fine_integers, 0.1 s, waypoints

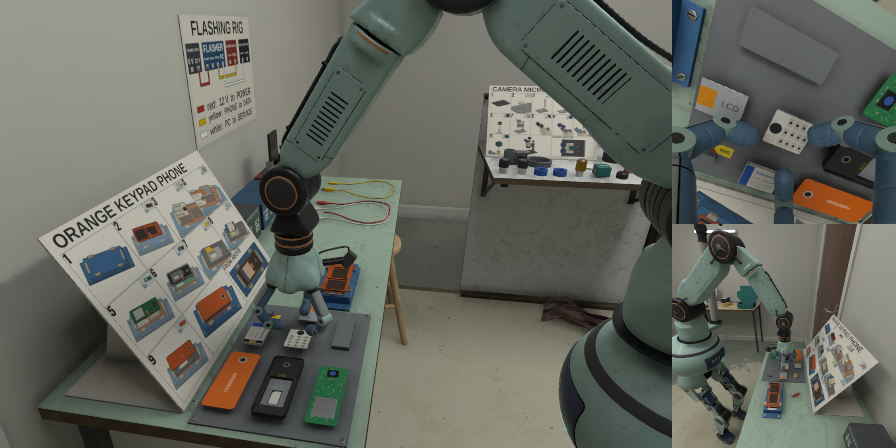R 478 49 34, 0 0 -100, -15 99 0, 45, tips 0 -31 133, 26 15 132, -27 15 132. Base. Camera 171 577 496, 37 -83 -41, -91 -40 -1
47824,4920,3383,-2400,31314,-18,4542,0,-3101,13265,2650,1519,13226,-2650,1523,13239,0,0,0

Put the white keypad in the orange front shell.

47745,5548,3183,-3587,31193,-38,4676,0,-3107,13230,2762,1550,13201,-2700,1617,13224,-28,62,-10
